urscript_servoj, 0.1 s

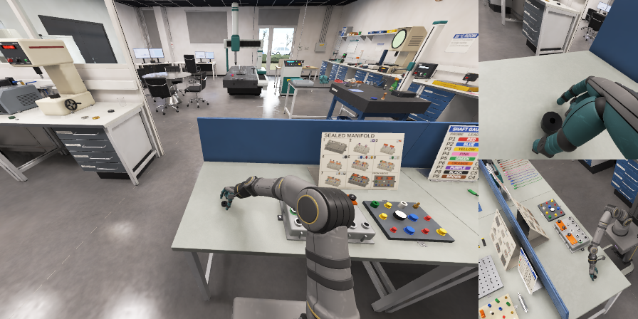R joints 6 38 29 97 40 21 -42, 521 260 24, -21 38 -90, 88 48 0, 41, tips 12 3 105, 12 76 106, 6 36 62. Torso joints 511. Base. Camera 27 163 639, 81 4 -59, 5 -100 0
servoj([0.0973, 0.6682, 0.4989, 1.6875, 0.7013, 0.3632, -0.7319])
rq_move(126)
set_thumb([0.012, 0.003, 0.105])
set_index([0.012, 0.076, 0.106])
set_middle([0.006, 0.036, 0.062])
set_torso([0.511])
set_base([0.000, 0.000, 0.0000])

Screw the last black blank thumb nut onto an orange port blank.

servoj([-0.3525, 0.5155, 0.0957, 1.7085, 0.3848, 0.3024, -0.4100])
